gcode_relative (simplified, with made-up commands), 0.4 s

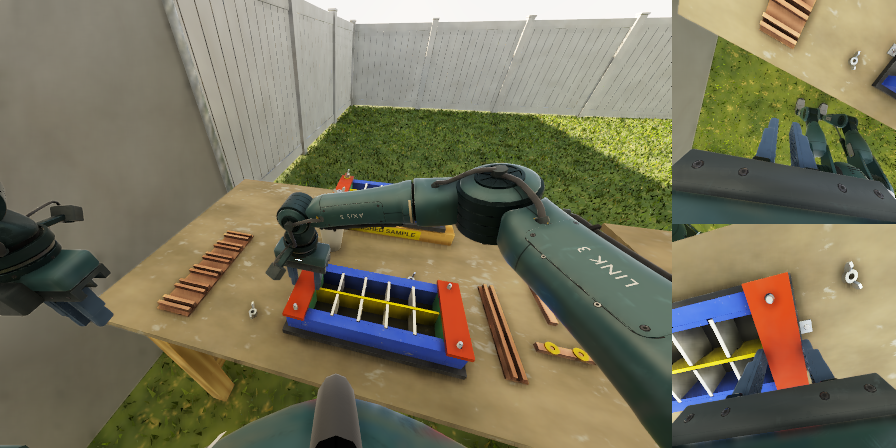R 460 72 87, 3 1 -100, 24 97 2, 48. L 297 369 214, 0 0 -100, -1 -100 0, 17. Base. Head 0 38. Camera 116 0 534, 79 0 -62, 0 -100 0

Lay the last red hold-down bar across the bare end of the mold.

T1 G91 G1 X2.4 Y0.9 Z-2.3 A-0.7 B1.1 C0.1 S38.0
